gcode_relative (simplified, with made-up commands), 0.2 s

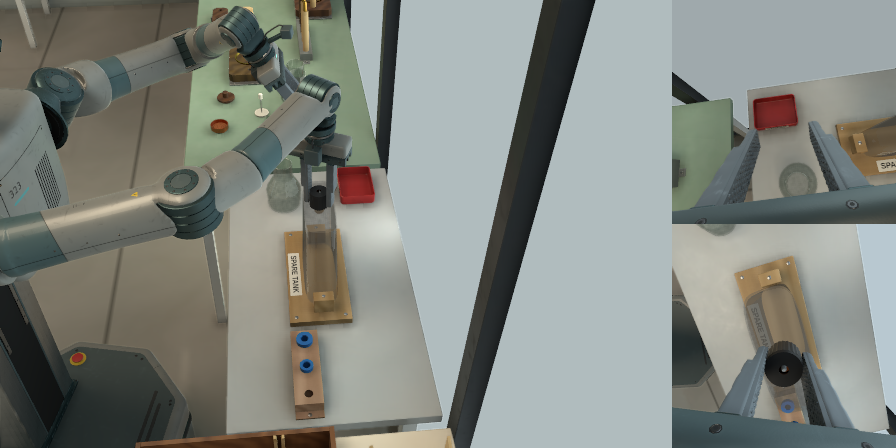R 660 181 257, 0 0 -100, 98 -20 0, 39. L 589 452 302, 53 12 -84, 22 -97 0, 60. Camera 824 -950 1272, -8 72 -69, 99 12 1

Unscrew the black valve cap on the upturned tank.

T1 G91 G1 X0.0 Y0.0 Z0.0 A0.0 B0.0 C1.9 S28.4
